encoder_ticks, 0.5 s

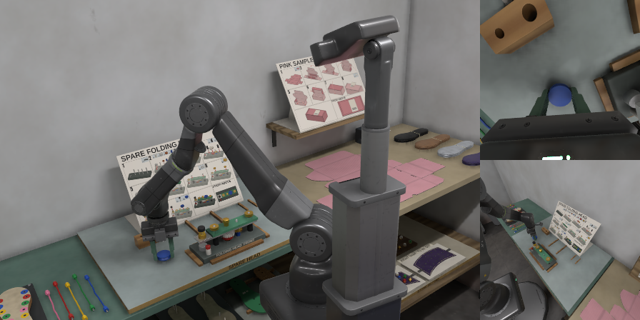R joints -50 47 88 0 44 62, 431 343 836, 0 0 -100, -20 -98 0, 42. Torso joints 440. Base. Camera -876 551 1699, 86 -33 -39, -38 -92 -7
1478,2581,3053,2048,2554,2751,42,440,0,0,2048

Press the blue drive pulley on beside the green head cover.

1530,2491,3096,2049,2602,2742,32,440,0,0,2048
